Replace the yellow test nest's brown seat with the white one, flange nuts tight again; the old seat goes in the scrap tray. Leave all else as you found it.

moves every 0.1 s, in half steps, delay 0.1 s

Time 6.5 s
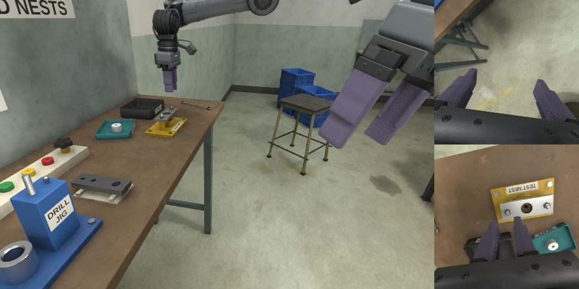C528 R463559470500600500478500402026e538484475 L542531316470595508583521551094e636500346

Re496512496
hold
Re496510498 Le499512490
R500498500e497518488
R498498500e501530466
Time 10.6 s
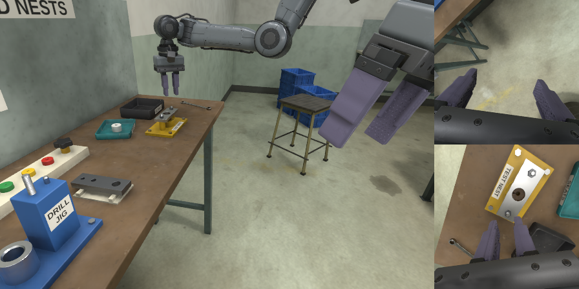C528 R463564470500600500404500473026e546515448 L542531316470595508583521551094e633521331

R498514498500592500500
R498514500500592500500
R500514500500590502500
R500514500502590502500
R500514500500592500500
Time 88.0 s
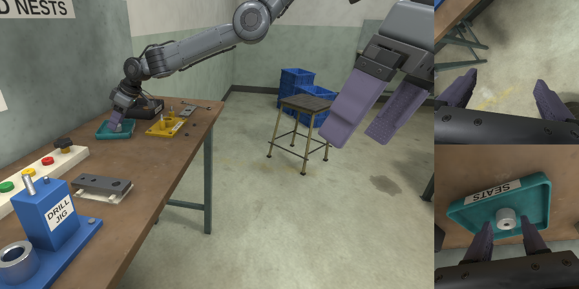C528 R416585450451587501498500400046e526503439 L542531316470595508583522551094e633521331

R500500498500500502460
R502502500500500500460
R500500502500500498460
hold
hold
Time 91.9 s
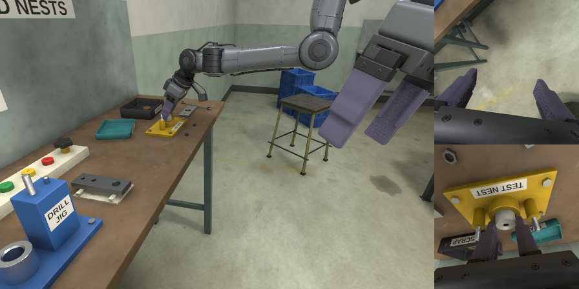C528 R458579459451587511478500403031e571520430 L542531316470595508583521551094e633521331

hold
R500504500
R500508500500500500512
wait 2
R500500500
hold
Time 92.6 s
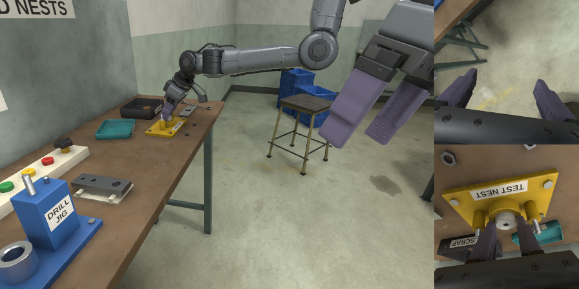C528 R458580459452587511478500403043e571520430 L542531316470595508583522551094e633521331

hold
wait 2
R500482500
R500464500502498498500
R502452502505486492500
R505450510511472487500
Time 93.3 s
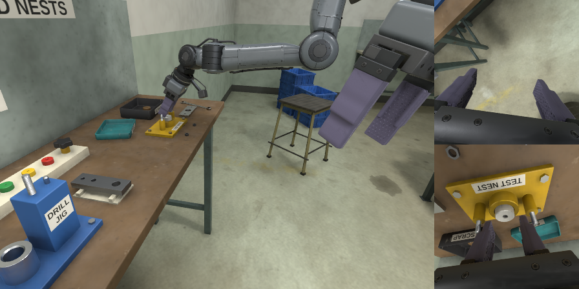C528 R458573459453588511482502402043e571520433 L542531316470595508583522551094e633521331

R515466537517454481500
R527484566518440475516
R532496586518434473500
R533500590516434473500
R533502590514432475500
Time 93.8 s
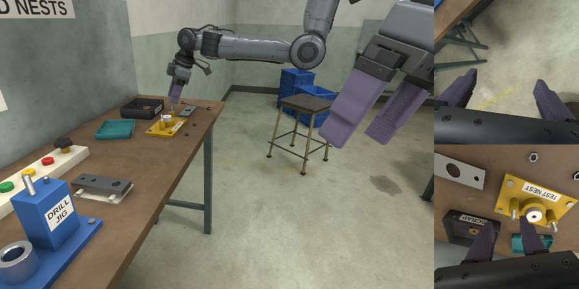C528 R466568480472596504545517412059e567521444 L542531316470595508583522551094e633521331

R533502590510432475500
R532506586506432475500
R530512578504430478500
R524530556503432480500
R516548533501440482500
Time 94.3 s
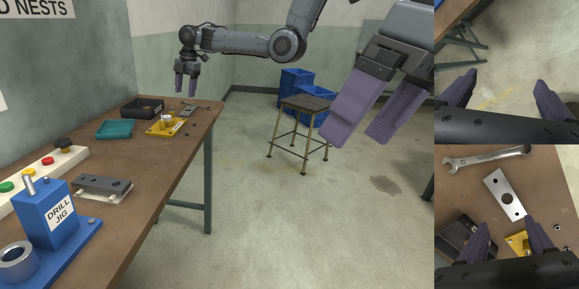C528 R473572499491600498589507454059e555518454 L542531316470595508583522551094e633521331

R509548513499454488500
R504536504497470492500
R502520498500486496500
R500506498
R500500500500500500500
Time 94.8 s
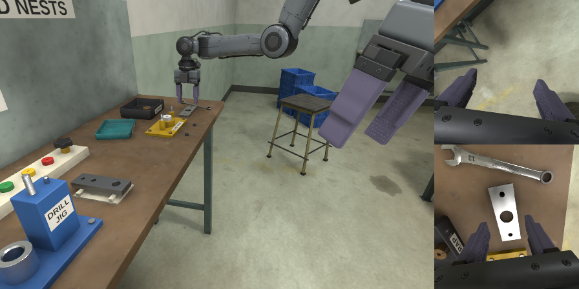C528 R475580501499600496598500478059e552516460 L542531316470595508583522551094e633521331

hold
R498502500
R500514500
R502526500
R500532500
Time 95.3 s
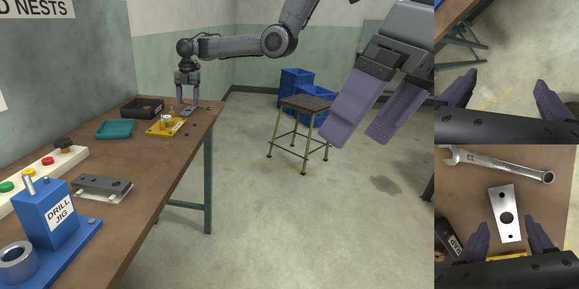C528 R475584501499600495598500478059e552516461 L542531316470595508583521551094e633521331

R500534500
R500528500
R502522500
R500512500
hold
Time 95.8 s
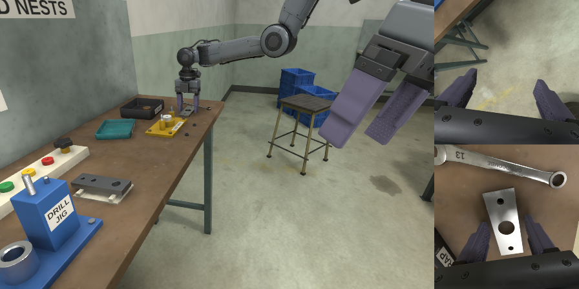C528 R475590501499600495598500478059e552515464 L542531316470595508583521551094e633521331

hold
R500498500500500500460
R500500500500500500460
R500500500500500500460
R500500500
hold
R500500500500500500460
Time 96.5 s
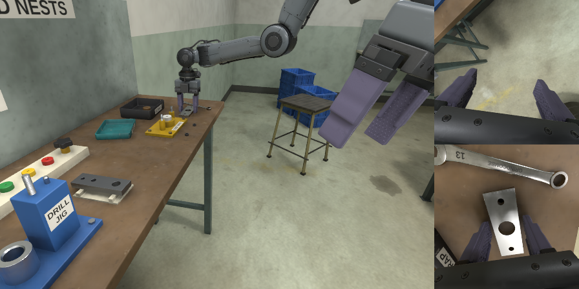C528 R475590501499600495598500478042e552515464 L542531316470595508583522551094e633521331

R500500500500500500490
R500500500500500500490
R500500500500500500490
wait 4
R500482500
R500460500
R498434500
R498416498
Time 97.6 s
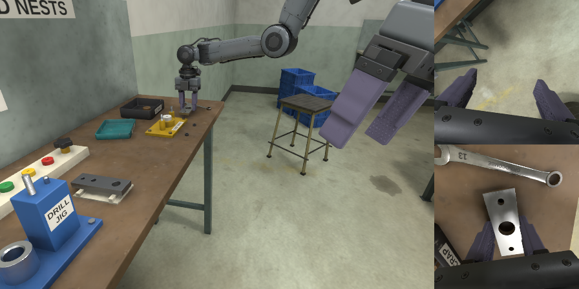C528 R475582501499600496598500478042e552516461 L542531316470595508583521551094e633521331

R493420488
R488434473
R480460447
R472482426
R468494414
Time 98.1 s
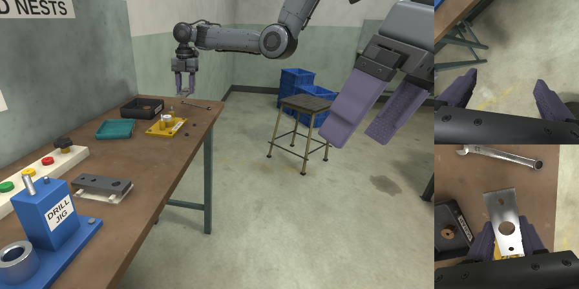C528 R471568490499600496597500478042e550516452 L542531316470595508583521551094e633521331

R465498412
R467498412
R469498412
R470500418
R473504430
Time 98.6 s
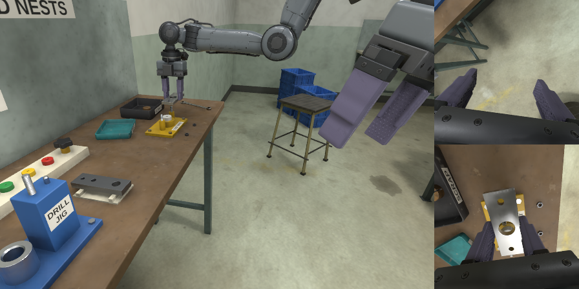C528 R463568467499600496598500478042e549516447 L542531316471595508583522551094e633521331

R483512457
R493518482
R500512498
hold
R500498500
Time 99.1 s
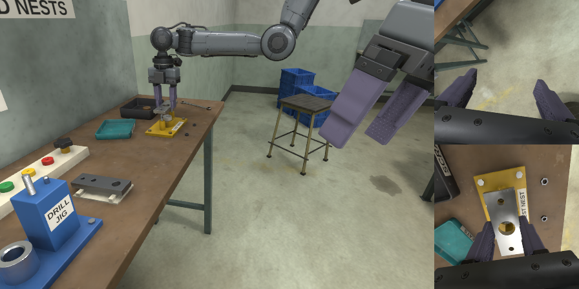C528 R460571459499600495598500478042e548516447 L542531316471595508583521551094e633521331

hold
R500500500
R498504500
R498510502
R498512502
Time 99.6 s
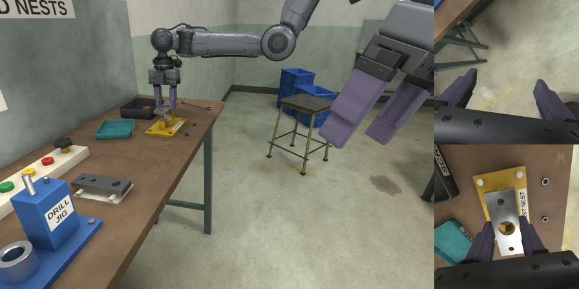C528 R460572459499600495598500478042e548516447 L542531316470595508583521551094e633521331

R500512500
hold
hold
hold
hold
R498506500
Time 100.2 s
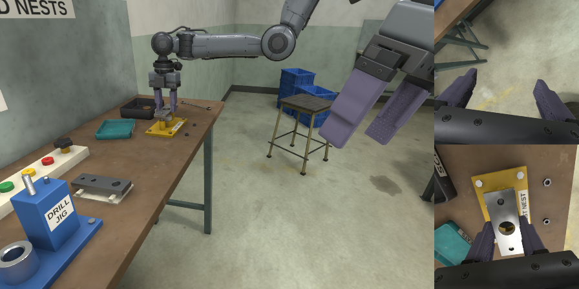C528 R460574459499600495598500478042e548516448 L542531316470595508583521551094e633521331

R498514500
R500518502
R500516500500500500512
R500510500
hold
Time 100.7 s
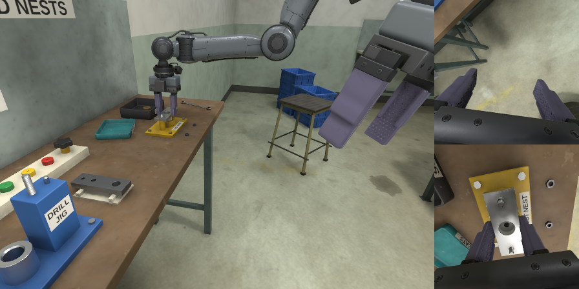C528 R460578459499600496598500478042e548516449 L542531316470595508583521551094e633521331

hold
hold
hold
hold
hold
R500482500500494500500
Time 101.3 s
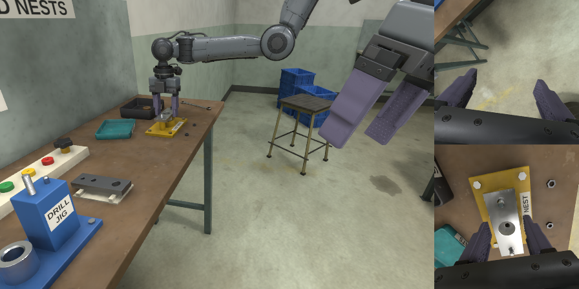C528 R460578459499600495598500479054e548516449 L542531316470595508583521551094e633521331

R502464498500486500500
R513458487502464502500
R530464474502442502475
R553480458502430502500e546514465
R566496445504424502500e561518463
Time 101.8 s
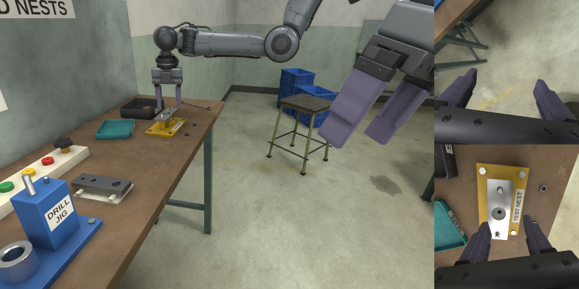C528 R466569454499600497598502519054e554518443 L542531316470595508583522551094e633521331

R566512443504422500500e556514472
R555524454502424500500
R532544474502428500500
R515560487502434500500
R506554498502450500500
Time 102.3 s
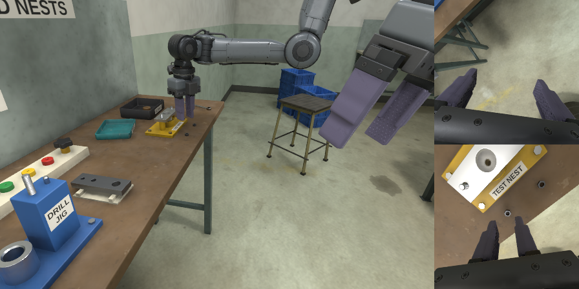C528 R478579443500600500562500578029e563520444 L542531316471595508583521551094e633521331

R502538500500468500500
R500520498500484500500
hold
hold
R500500502
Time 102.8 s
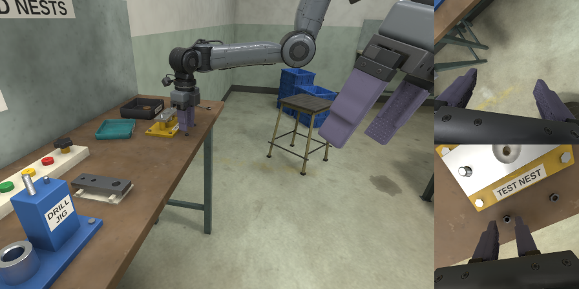C528 R479584443500600500549500587029e563520449 L542531316470595508583522551094e633521331

hold
hold
R500514500
R500528500498498498500
R500530502
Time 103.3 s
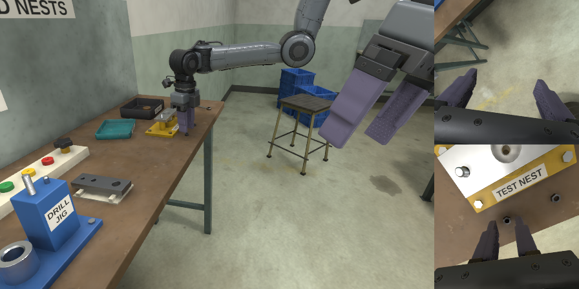C528 R479587444500600500549500587029e562520451 L542531316470595508583521551094e633521331

R498524500
hold
R500502500
hold
R500500500500500500471
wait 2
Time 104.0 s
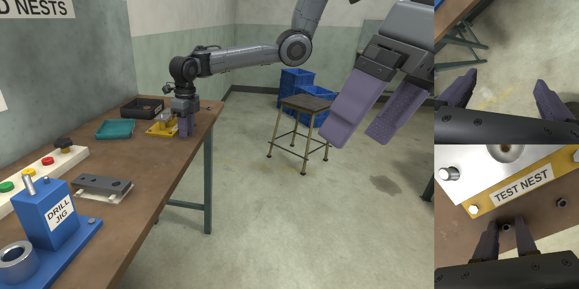C528 R479590444501600500549500587029e561520453 L542531316470595508583522551094e633521331

hold
hold
hold
hold
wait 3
R500482498500498500500
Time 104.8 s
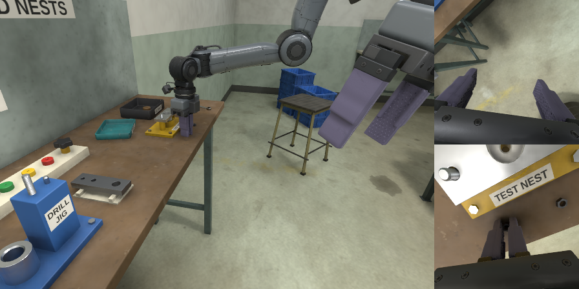C528 R479590444501600500548500587012e561520453 L542531316470595508583521551094e633521331

R500458498500494500500
R498436498500488500500
R496422500500484500500
R484428503502484500500
R467442508502482500500
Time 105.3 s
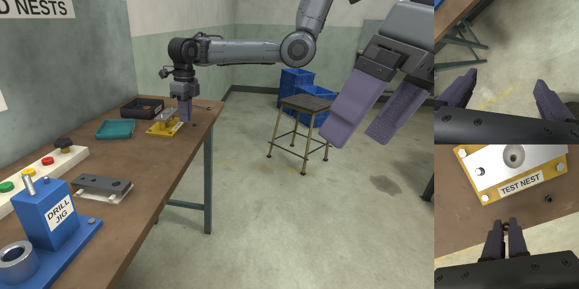C528 R477573444500600499539501592012e559519439 L542531316470595508583522551094e633521331

R439466517500482498500
R419488520500482498500
R421500520500484500500
R437508515500486502500
R466516507500490502500
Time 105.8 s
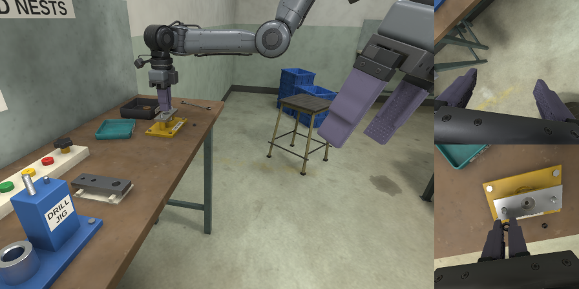C528 R458570448501600500523500597012e540513447 L542531316470595508583522551094e633521331

R490522501
R500522498
R502518500
hold
hold
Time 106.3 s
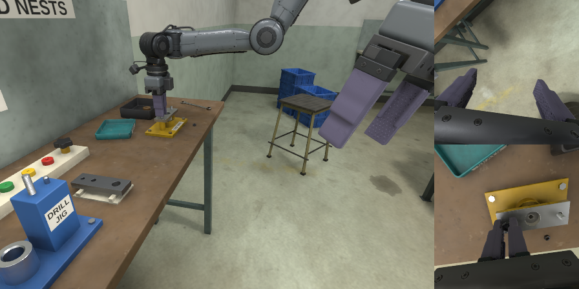C528 R457574448500600500522500598012e540512451 L542531316470595508583521551094e633521331

R500500500
hold
R500502500
R500504500
R500506500500506500500
R500504500500544500500
R500504500500586500500
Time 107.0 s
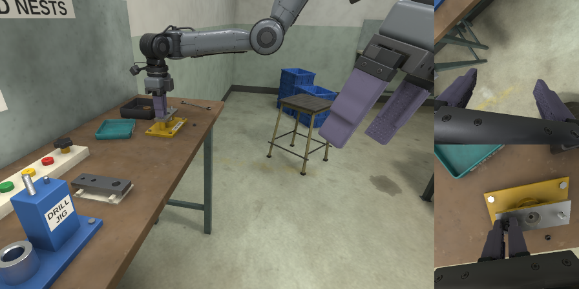C528 R457575448500600500543500590012e540513451 L542531316470595508583522551094e633521331

R500504500500604500500
R500504500500606500500
R500504500500606500500
R500504500500606500500
R498504500500606500500
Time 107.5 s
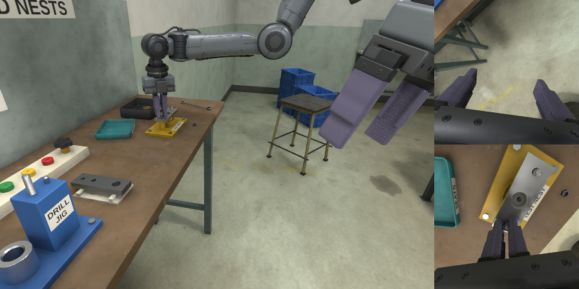C528 R457575448500600499599500512012e546515448 L542531316471595508583521551094e633521331

R498504500500608500500
R498504500500608502500
R498504500500606502500
R498504500500606500500
R498504500500608500500
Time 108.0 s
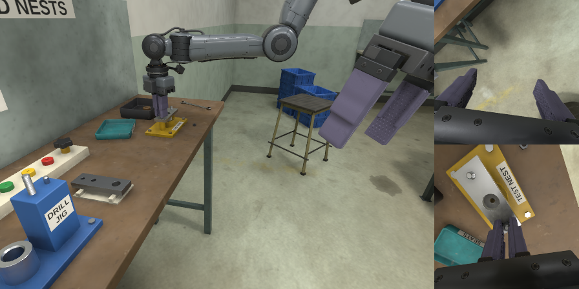C528 R457575448500600499570500429012e548516446 L542531316470595508583521551094e633521331

R498504500500608500500
R498504500500608500500
R498504500502606500500
R498504500500606500500
R498504500500606502500e481492487
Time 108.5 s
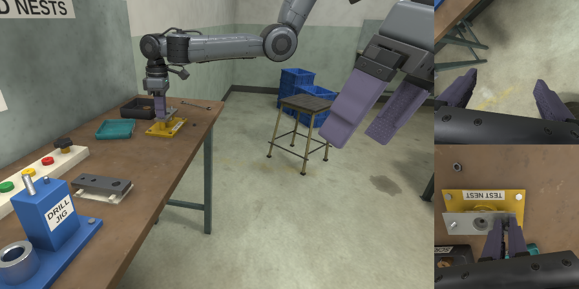C528 R457575448500600500476500403012e546515445 L542531316470595508583522551094e633521331

R498504500500608502500
R498504500500608500500
R498504500500606500500
R498504500500606502500
R498504500500608502500
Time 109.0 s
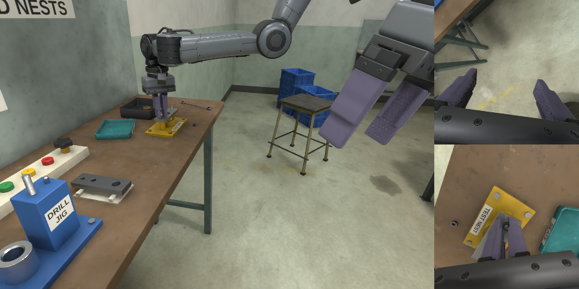C528 R457575448500600500405500469012e540512441 L542531316470595508583522551094e633521331

R498504502500608500500
R498504500500608500500e478484476
R500504500502606500500e493494486
R500504500502606500500e499498492
R500504500500606500500e500500494
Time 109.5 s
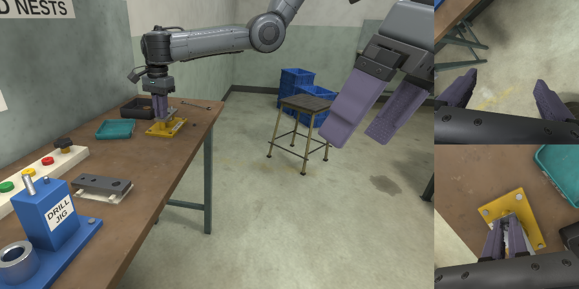C528 R457575448501600500430501572012e535509437 L542531316470595508583522551094e633521331

R500504500500608502500e500500494
R500504500502606500500e502502498
R500504500500598500510e500500496
R500504500500562500500
R500504500502524500500
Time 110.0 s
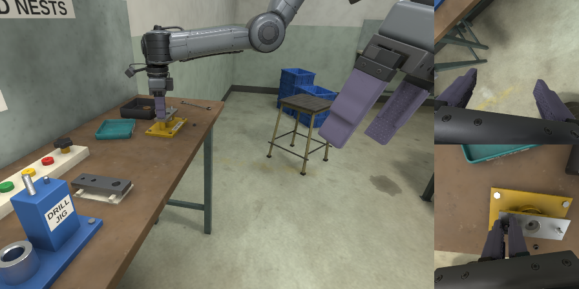C528 R457575448501600500499500600012e534509437 L542531316470595508583521551094e633521331

hold
hold
hold
hold
hold
R500500500500454500500
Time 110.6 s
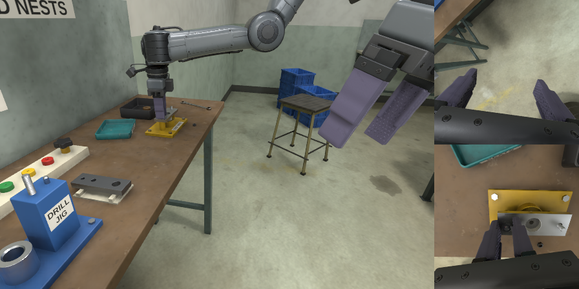C528 R457576448501600500502500600022e534509436 L542531316470595508583522551094e633521331

R500500500498406500500
R502502502498392500500
R500500502500392500500
R500500500500392500500
R500500500498392500500
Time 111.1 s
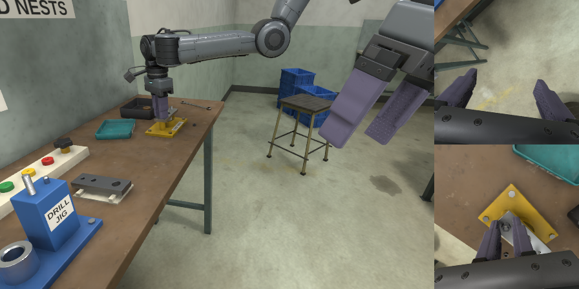C528 R457576448501600501418500557022e541513442 L542531316470595508583521551094e633521331

R500500500498392500500
R500500498500392500500
R500500498500392500500
R500500500498392500500
R500500500498392500500
